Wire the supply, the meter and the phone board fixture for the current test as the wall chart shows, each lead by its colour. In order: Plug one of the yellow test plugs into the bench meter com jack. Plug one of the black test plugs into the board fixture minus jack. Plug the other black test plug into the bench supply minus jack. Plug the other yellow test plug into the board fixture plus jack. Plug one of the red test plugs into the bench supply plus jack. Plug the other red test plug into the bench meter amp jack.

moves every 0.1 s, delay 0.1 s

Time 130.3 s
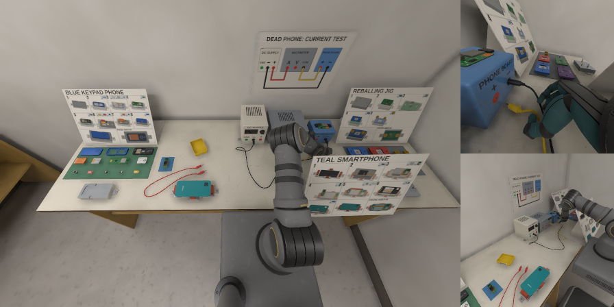C556 R625680376513581557598500478015t514520590i514558591m505536562e543593322

hold
hold
hold
R501500502499501501500
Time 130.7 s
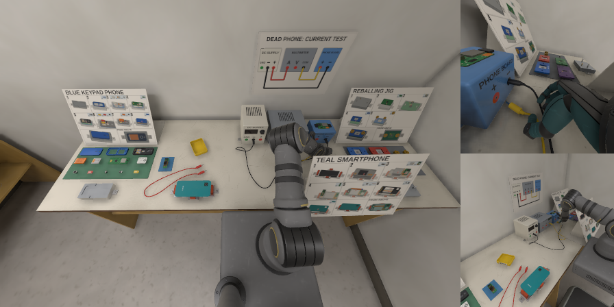C556 R625680376513581557598500478015t514520590i514558591m505536562e543593322

R501499505497503503500
R500498509494505505500
R499497513492508508500
R499496516489510509500
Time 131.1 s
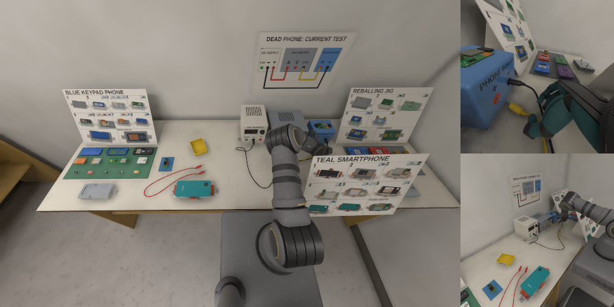C556 R625680377512583555597502476015t514520590i514558591m505536562e540596323

R499497518487512511500
R500501517486513511500
R501505514486513511500
R502510509489511508500i500501500
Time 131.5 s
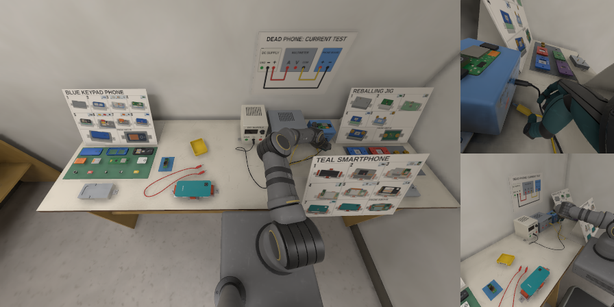C556 R625680382508590543593509464015t514520590i514558591m505536562e537608325

R502513505492507506500
R501512502
R501510501
hold
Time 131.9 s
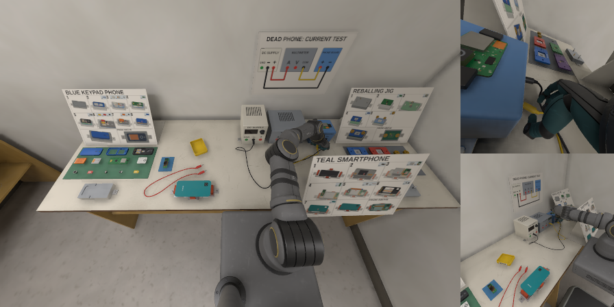C556 R625683384505594533588512454015t514520590i514559591m505536562e545615325

hold
hold
hold
R501501500505498496500i500499501
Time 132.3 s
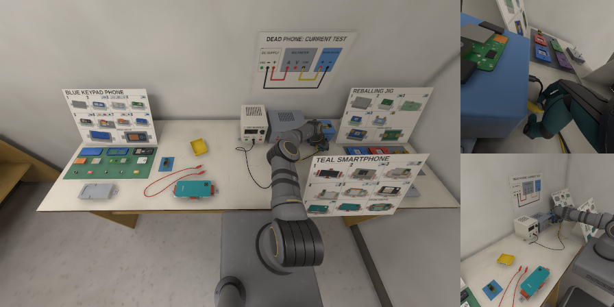C556 R625685384504594533588512454016t514520590i514559591m505536562e546616324

R503502500510496492500
R504502499514494488500
R504503499516493486500
R504504498516493486500
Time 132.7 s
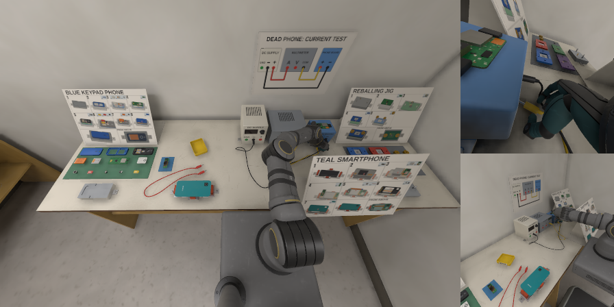C556 R626685384510590542591509459015t514520590i514558592m505536562e542615325

R503505498515493486500
R502505498512495489500i499501500
R501506499509496492500
R501505500506498495500
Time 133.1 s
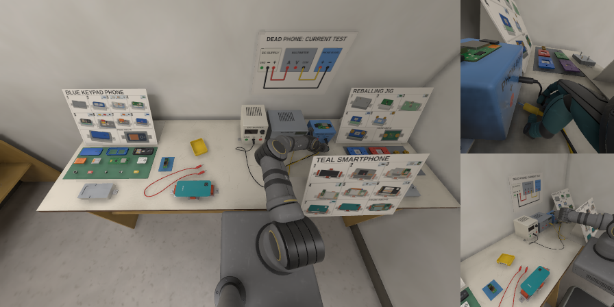C556 R627686384519580556594502466015t514520590i514557591m505536562e536615325

R501505500
Ri499503501
hold
hold
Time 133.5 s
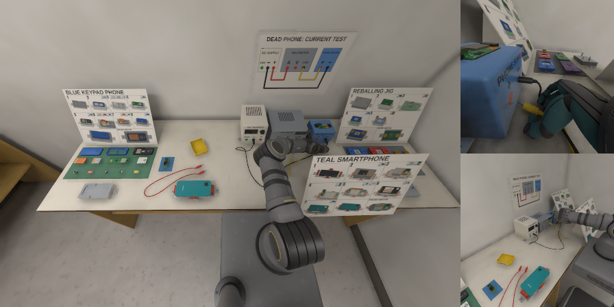C556 R628686385521577560595499468015t514520590i514557591m505536562e535616325

R501501500t501502500i500499501
R501498500
R501498501t501509497i501493498m500500498
R500498503t500504500i500498501m500501500
Rt500506498i501494498m500500499
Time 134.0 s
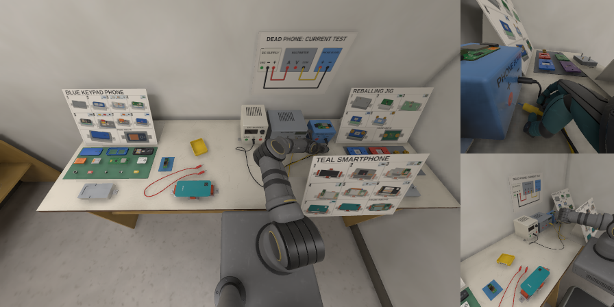C556 R628686384521577560595500468011t514522590i515555591m505536562e535615325

R500500502t500498502i500501502m500500501
R500502501t500501499i500496499
R501504500t500498501i499503501
R501505500i499502501
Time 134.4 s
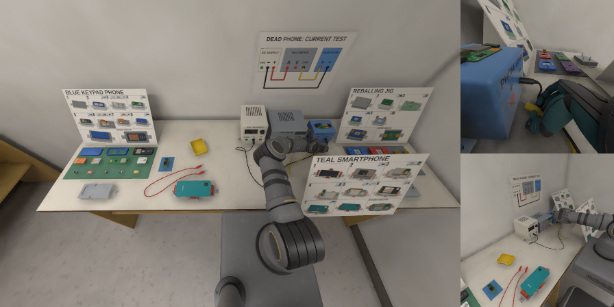C556 R627686385520578560595500468006t515526590i515552591m505536562e535615324

Ri499504501
R500504500i499503502
Ri499504502
hold
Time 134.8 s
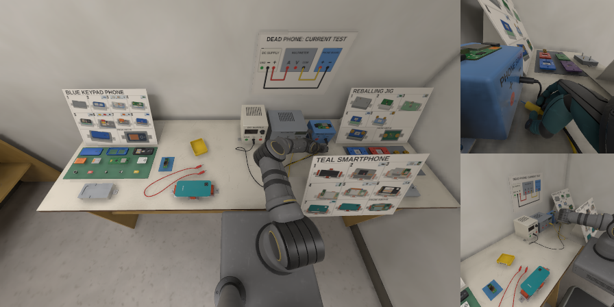C556 R628687385521577560595500468007t514525590i515553590m505536562e535616325

Ri499504503
hold
Ri499504503
Rt500502500i499500502
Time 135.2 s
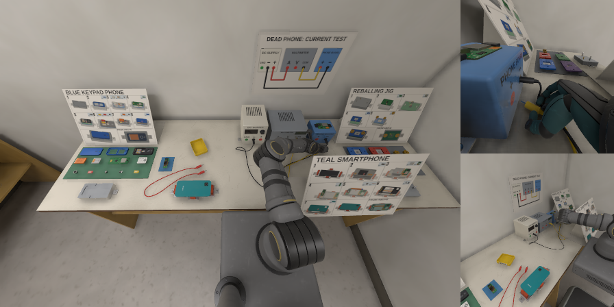C556 R628686385521577560595500468007t514525590i515553591m505536562e535616325

Rt500504500i500497501
Ri500496501
Ri500496501
Rt500498500i500500501
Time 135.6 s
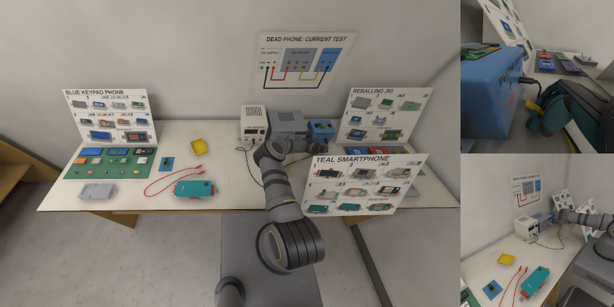C556 R628686385521577560595499468004t515527590i515551591m505536562e535616325

Rt501506497i501493497m500500499
Rt502515492i503486492m500500497
Rt503521487i504481487
Rt502519489m500500497
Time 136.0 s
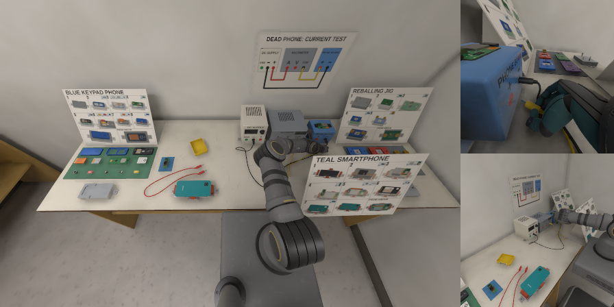C556 R628686385521577560595499468002t515529589i515550591m506537561e535616325

R498502501t503519489m500500497
R499500500499499501500
R500496498499497502500t503519488i504480487m500500497
R500491496499494503500
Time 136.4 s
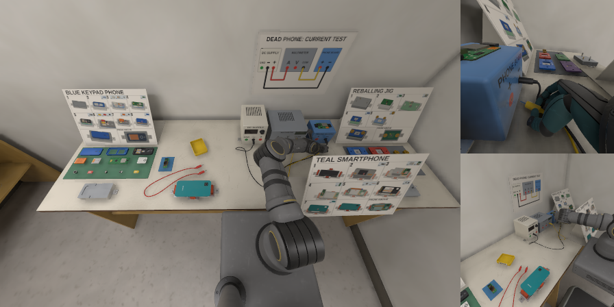C556 R628686385521578560595500468001t514530590i515550591m506537557e535616325

R499488494499489504500
R498485494498484505500t503519488i504481487m500500498
R496484496499481505500t503520487i504480485
R494483499499481504500t504521486i505479484m500501498
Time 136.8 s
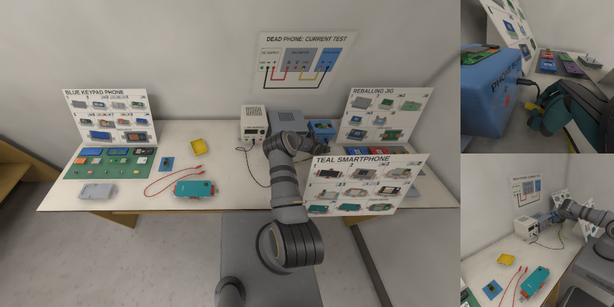C556 R628684383512579560597503476000t514530590i515549592m506537555e543602324

R493484501500484503500
R493486501500489502500m500501499
R495491500500493502500
R496494500t504519487i505480486
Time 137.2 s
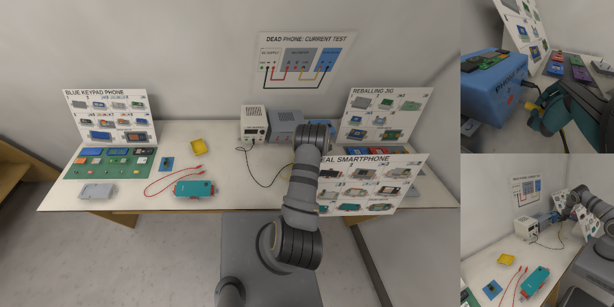C556 R625680382499580560600506493001t514530590i515549592m506538553e558587317

Rt503516491i504484490m500500499
Rt502511494i503488493
hold
Rt502510494i503489493
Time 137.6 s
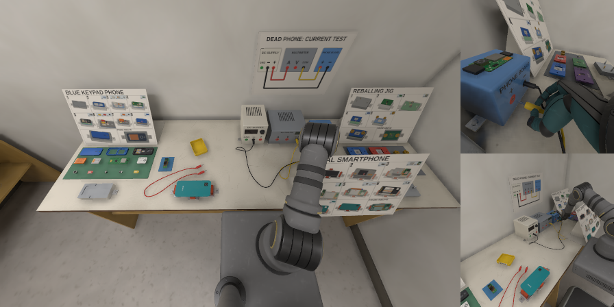C556 R624679382497580560600507496001t514530590i515549593m506538552e560585315

hold
hold
hold
Ri494492495
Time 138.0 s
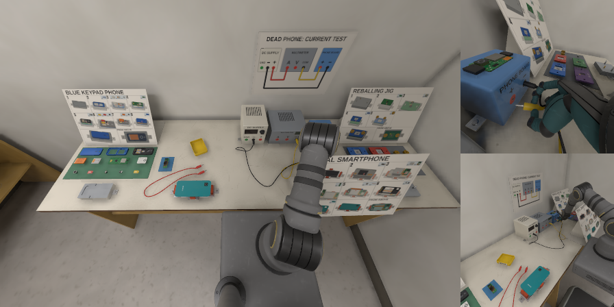C556 R624679382496580560600507496001t513529590i524547592m506538552e560585315

hold
R500500500499502500500
R501501500496506499500i498489494
R501501500494510499500
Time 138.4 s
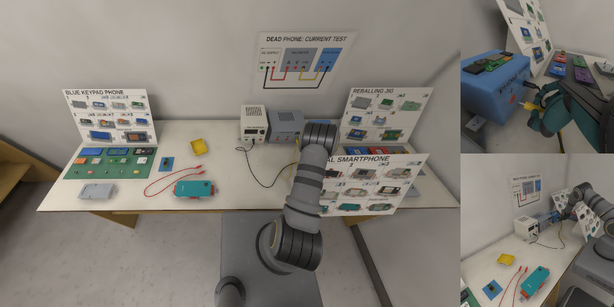C556 R624679382497580560600507496001t513530590i518549593m506538552e560585315

R501500501493512498500
R500497503493513497500t502513494i497488492m500500501
R500496504494512497500t503515492i497486490e449547516
R499496505495510497500t504517490i498484488
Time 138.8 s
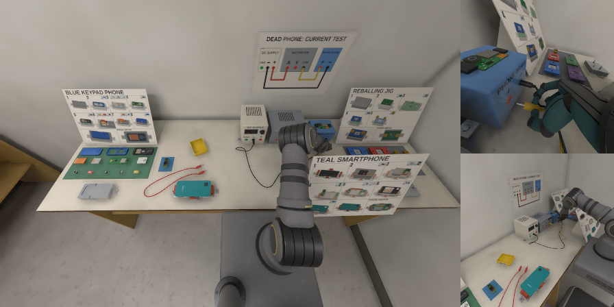C556 R625680381504584554599506484001t513530590i521548593m506538552e546593321

R499496504497507498500t504518488i501482486
R499498502t504515491i502485489m500500499
R500499500499502499500t503510495i502489493
hold
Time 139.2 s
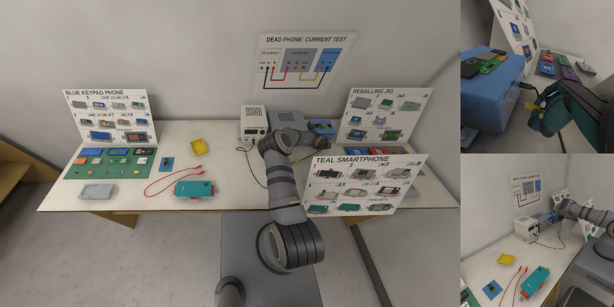C556 R625679383510586550597503475001t513530590i516549593m506538553e536604324

hold
Rt502511494
hold
hold
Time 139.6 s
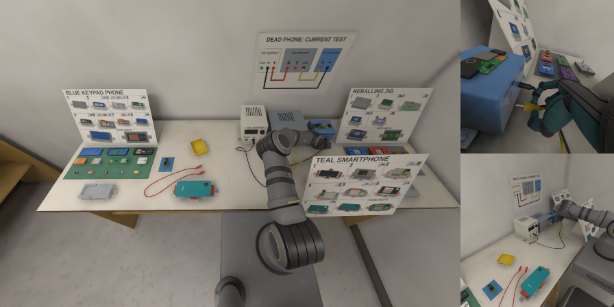C556 R625679382511586549597502474000t513529591i523547592m506538552e536605324

hold
hold
Rt505512493m500500501
hold
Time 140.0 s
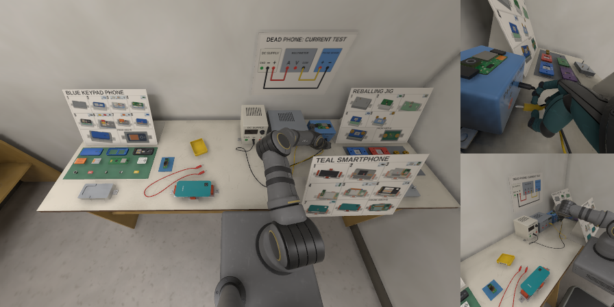C556 R625679382511586549597502474000t512529591i523547592m506538552e536605324

hold
hold
hold
hold
hold
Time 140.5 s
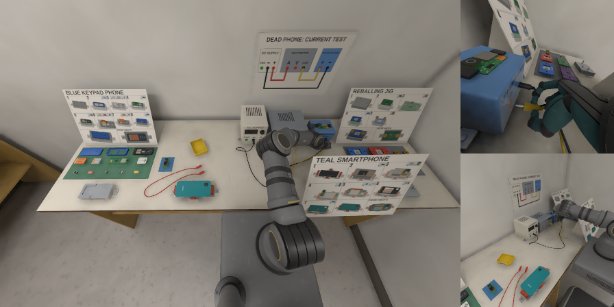C556 R625679382511586549597502475000t513529591i523547592m506538553e536605324

hold
Rt505511493
Rt506510494i494492495
Rt505509495i494493496
Rt504508495i495494496
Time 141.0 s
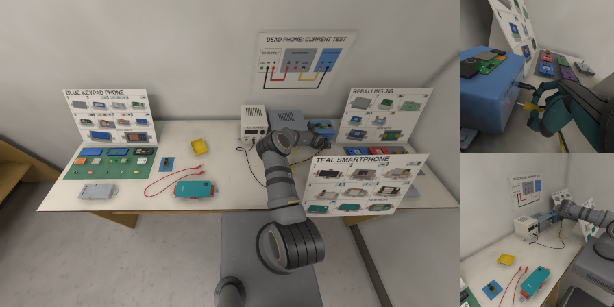C556 R625679382511586549597502475001t514529591i520548592m506538553e536605324

Rt502507496i498494497
Ri499495497
Rt501506497
hold
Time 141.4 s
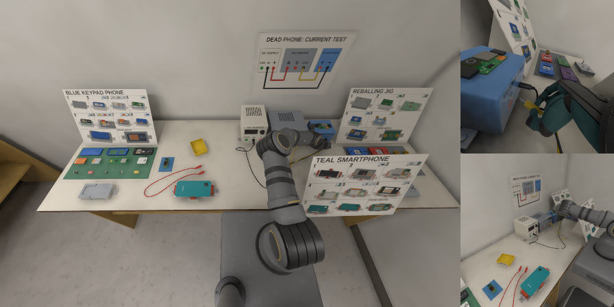C556 R625679382511586549597502475002t516529591i515549593m506538553e536605324

Ri501495498
Rt500506497
Ri501494497
R500499501497497501500t500507497
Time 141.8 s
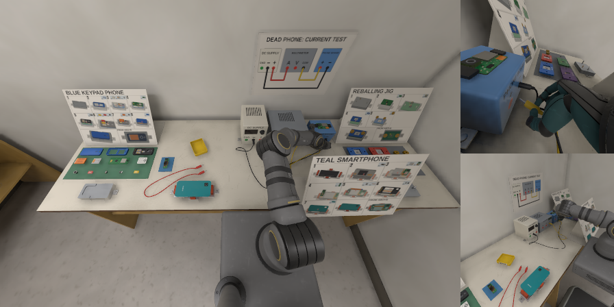C556 R625679382511586549597502475002t515529590i516549593m506538553e536605324

R500499501495493502500
R500498501493490503500i501493496
R500498501493489503500t500507496
R499498501492489503500
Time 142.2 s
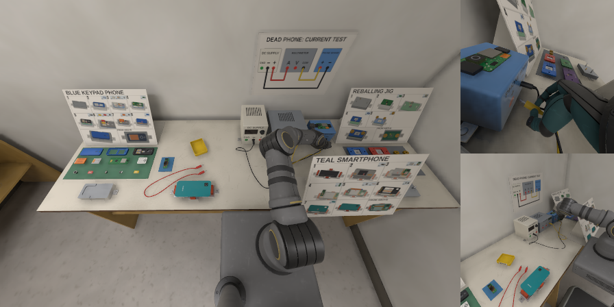C556 R625679382507588546598503480002t515529591i515549593m506538553e538603324

R499498501492488503500
R500498501492489503500
R500498501493490503500
R500498501495492503500
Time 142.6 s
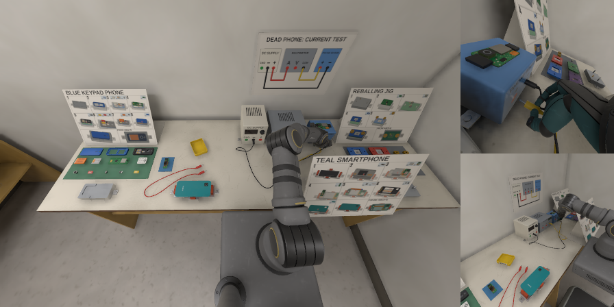C556 R624679383498593538600505493002t514529590i515549593m506538553e542598323

R500499500497495502500
R500499500498497501500
hold
hold
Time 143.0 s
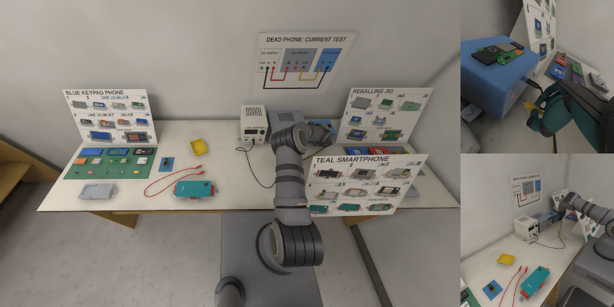C556 R624678383495594534600506498002t514529590i515549593m506538553e545597323

Rt499507496
hold
hold
hold
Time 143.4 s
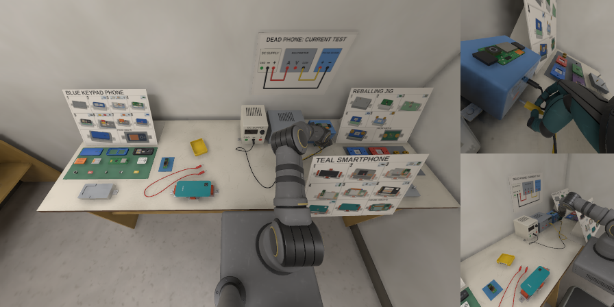C556 R624678383494594534600506499002t513529590i515549593m506538553e545597323

hold
R501499501502500500500
R501499502504501500500
R501499503505501499500
R501499504505501499500
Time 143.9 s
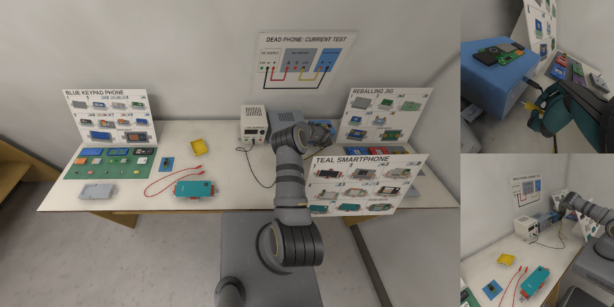C556 R624678383494593535600506498002t513529590i515549593m506538553e546596322

R501499503504500500500
R501499502503500500500
hold
hold
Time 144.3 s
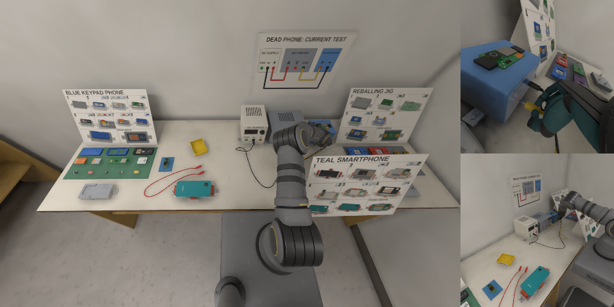C556 R624678384495592540600506498002t513529590i515549593m506538553e546595322

hold
hold
R500500502
R500500503
R500500505
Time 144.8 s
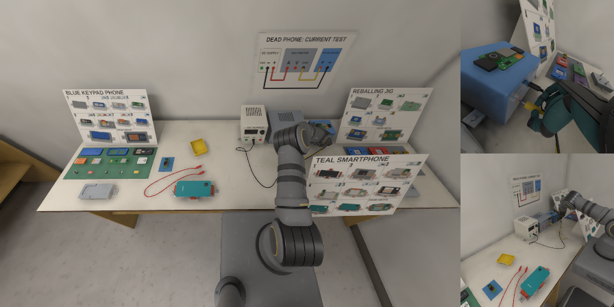C556 R624678385495591540600506498002t513529590i515549593m506538553e547595322

R500500505
R500499505
R500499504
hold
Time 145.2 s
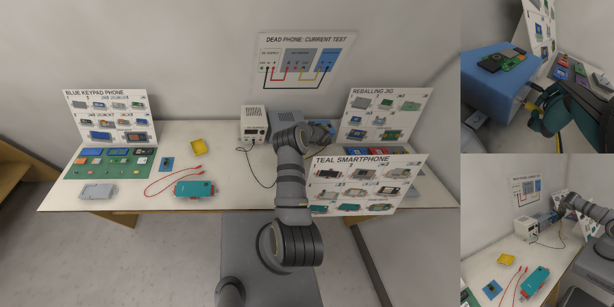C556 R624678386495591540600506498002t513529590i515549593m506538553e546597323

Ri502492495
Rt501508496i502490494
Rt501510496i502489494
Rt501511495i502488493
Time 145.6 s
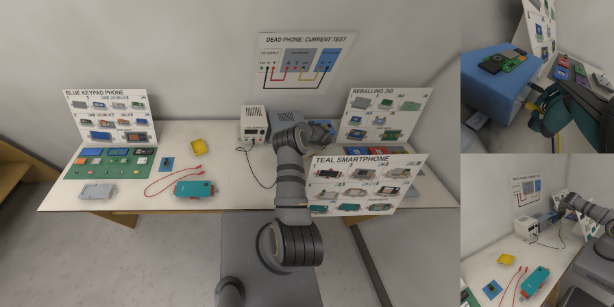C556 R624678386495591540600506498002t512529590i515549592m506538553e546597323

Rt502512494i503487492
Rt502516491i503484489
R499500503500502500500t503520487i503480485
R498500504500504500500t504519488
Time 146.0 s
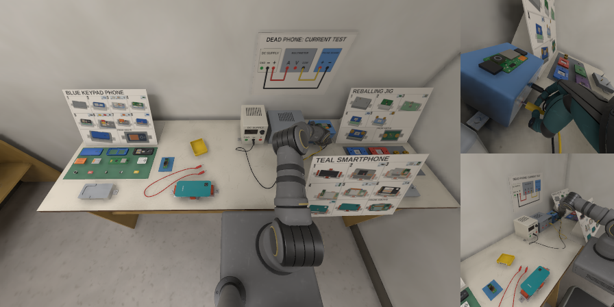C556 R624678386495591540600506498001t512530590i516549593m506538553e546597323

R497500507500507500500t504520487i504480484
R497500509500508500500t504521486i504479483
R497500510499508500500
R498500510499507500500
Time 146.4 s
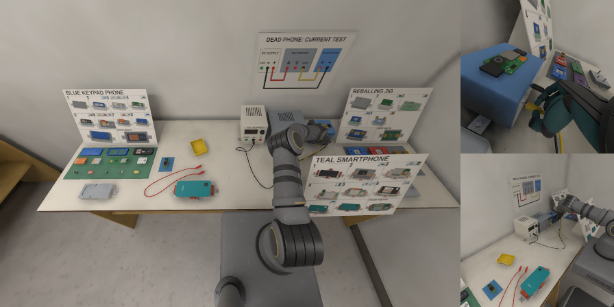C556 R624678388498592540599506491001t511530590i516549593m506538553e544601324

R498499511
R498500511
Rt506519488
hold
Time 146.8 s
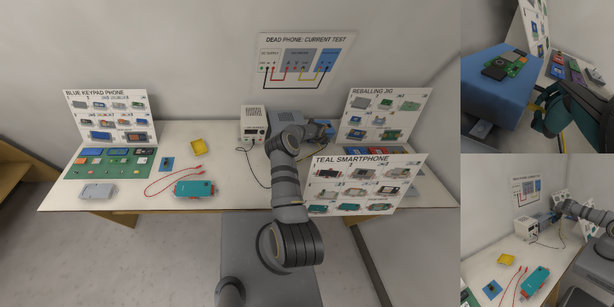C556 R624678389500592539599506486000t508531589i516549593m506538553e543605325

R500499505501498500500
R501500499501496500500
R501500497
R501500496
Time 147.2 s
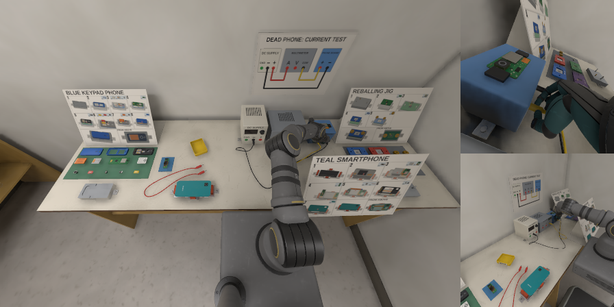C556 R624678390499591540599506488000t508531589i516549593m506538553e543605324

R500500498t507517490i504480484
R500499500t506514493i503483488m500500499
Rt505513494i503484489
Rt504509496i502488492
